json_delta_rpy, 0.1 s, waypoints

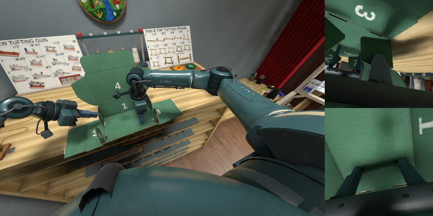R 475 -67 16, 0 9 -100, 100 1 0, 74. L 513 122 68, 24 -68 -69, 94 34 0, 0. Base. Camera 102 -32 429, 65 -28 -71, -39 -92 0

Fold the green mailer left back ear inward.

{"right": {"position": {"x": -0.1, "y": -0.2, "z": -9.0}, "rotation": {"roll": 0.6, "pitch": 0.6, "yaw": -0.2}}, "left": {"position": {"x": 0.3, "y": -15.7, "z": -0.7}, "rotation": {"roll": 1.6, "pitch": 0.7, "yaw": 3.4}}, "base": {"forward": -0.3, "left": -0.2, "turn_left": 0.0}}
